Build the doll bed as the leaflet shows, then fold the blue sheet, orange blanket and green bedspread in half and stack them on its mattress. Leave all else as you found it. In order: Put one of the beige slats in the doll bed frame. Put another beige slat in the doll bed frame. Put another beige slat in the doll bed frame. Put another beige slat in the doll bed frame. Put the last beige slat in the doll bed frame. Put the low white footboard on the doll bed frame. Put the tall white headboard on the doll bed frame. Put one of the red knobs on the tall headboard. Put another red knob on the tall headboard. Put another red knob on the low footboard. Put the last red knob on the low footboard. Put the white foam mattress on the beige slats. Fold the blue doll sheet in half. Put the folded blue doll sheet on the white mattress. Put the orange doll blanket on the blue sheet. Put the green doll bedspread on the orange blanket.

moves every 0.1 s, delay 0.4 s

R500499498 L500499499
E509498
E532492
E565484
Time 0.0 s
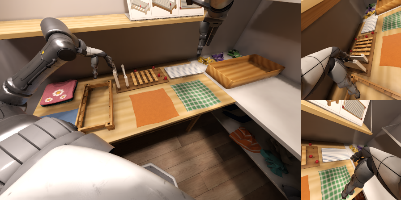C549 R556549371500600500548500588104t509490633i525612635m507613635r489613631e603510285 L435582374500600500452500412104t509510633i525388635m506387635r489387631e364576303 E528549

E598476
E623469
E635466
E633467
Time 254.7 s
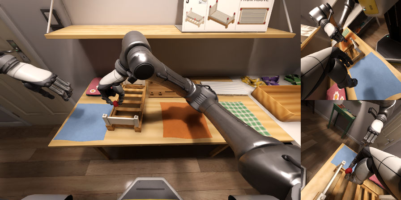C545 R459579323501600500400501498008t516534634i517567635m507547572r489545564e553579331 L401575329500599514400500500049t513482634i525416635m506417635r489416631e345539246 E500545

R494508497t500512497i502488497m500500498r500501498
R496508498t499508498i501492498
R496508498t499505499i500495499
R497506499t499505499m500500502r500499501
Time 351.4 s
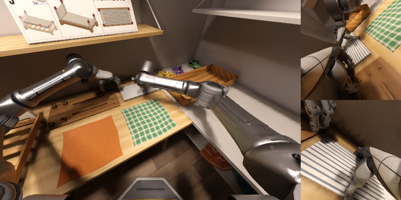C545 R480622400502600497456504590104t507472622i525630622m506630623r489630620e566576331 L434606382492598515412500452079t511497634i525401635m507402635r489401631e364573295 E500545

R501497499t498503501i500496502r500499501
Rt498505503i499492505m500495503r500498501
Rt498507503i499491505m500495503
R501498499t498509504r500498501
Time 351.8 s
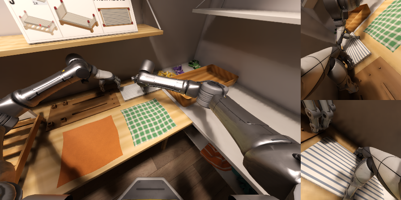C545 R480621400502600497456504590104t507475626i525630622m506631623r489631619e566575331 L434606382492598515412500452079t511497634i525401635m507402635r489401631e364573295 E500545

Rt498511504
Rt498512504
Rt498511504i500494503m500497501
R501500499t498512504i500493503r500499501
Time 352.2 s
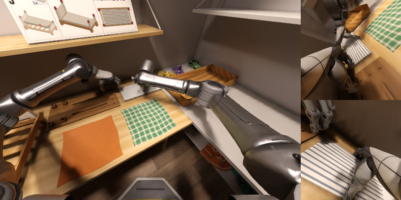C545 R480621400502600497456503590104t507474626i525626625m506627625r489629620e567575331 L434606382492598515412500452079t511497634i525401635m507402635r489401631e364573295 E500545

R501501499t497513505i500491504m500495502
Rt497514505i499491504
R500502499t497515505i499491504r500498501
R500503499t497516505m500497501
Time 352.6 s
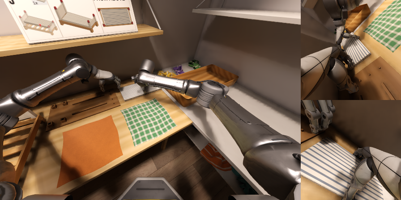C545 R481621400502600497457503590104t507477627i525626625m506627625r489628621e567575331 L434606382492598515412500452079t511497634i525401635m507402635r489401631e364573295 E500545

R501504499t497518505i500492503m500497501r500498501
R501504499t497519505i500491503m500497501
R501504499t497521505i500491503m500496501r500498501
Rt497522505i499490503m500496501
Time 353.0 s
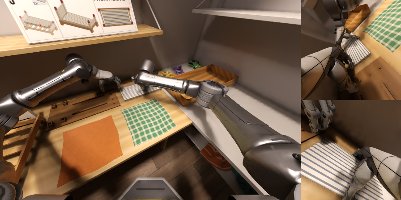C545 R480621401502600496456504590104t507478628i525623627m506624627r489626622e566575331 L434606382492598515412500452079t511497634i525401635m507402635r489401631e364573296 E500545

Rt497522505m500496501
R500504500t497522505i499490503
Rt497522505i500491504m500496502r500499501
Rt496522505i500491504
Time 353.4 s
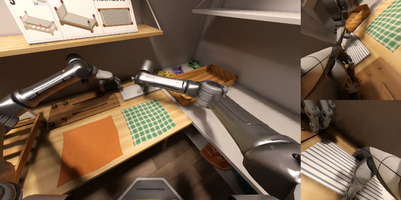C545 R481621401502600496456504590104t508480628i525621628m506622627r489625623e566576332 L434606383492598515412500452079t511497634i525401635m507402635r489401631e364573296 E500545

R501503499t496522505i500490504m500496502
R500502500t496523505m500496502r500499501
R500501500t496523504i499489503m500495502r500498501
R500499499t496524504i499489504m500495502
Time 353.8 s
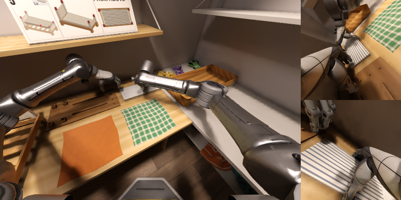C545 R480621401502600497456503590104t508482628i525619629m506620629r489624624e566576332 L434606383492598515412500452079t511497634i525401635m507402635r489401631e364573296 E500545

R501498499t496523503i499488504m500494502
R501497499t496522503r500499501
R501496499t495521503i500486504m500493502
R501495499t495520502
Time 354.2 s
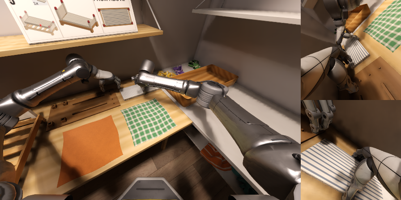C545 R480621400502600497457503590104t508486630i525618630m506619630r489622625e566576331 L434606383492598515412500452079t511497634i525401635m507402635r489401631e364573296 E500545

R501494499t495520502m501493502r500498501
R501493499t495520502
R501494499t494519502i499487504
R501496499t494519502m500494501r499498501
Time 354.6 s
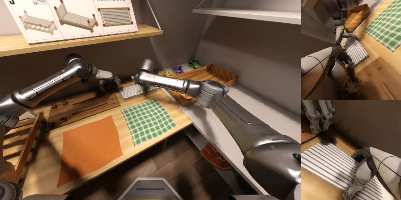C545 R480619400502600497457503590104t509490630i526617631m507617631r489621626e567575331 L434606382492598515412500452079t511497634i525401635m507402635r489401631e365573295 E500545

Rt494519502m500494501
Rt494519502i499488503m500494501
Rt494519501i499488503m500494501
Rt493519501i499488503
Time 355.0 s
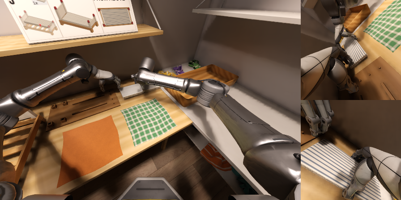C545 R480618400502600497456503590104t509493631i526615632m507616632r489619627e567574331 L434606382492598515412500452079t511497634i525401635m507402635r489401631e364573295 E500545

Rt493518501
Rt493518501i499488503m500494501r500499500
Rt493518501
Rt492518501
Rt492518501m500495501
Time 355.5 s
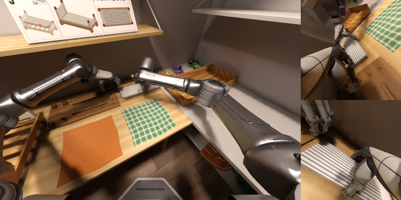C545 R481618400502600497456503590103t510495632i526613633m507614632r488618628e567574331 L434606382492598515412500452079t511497634i525401635m507402635r489401631e364573295 E500545

Rt492522502i499485504m500492502r500501500
Rt492522503m500491503
Rt494528501i499478504m500484502
Rt494530500i499478503m500484502
Rt494530499m500486500r500499500
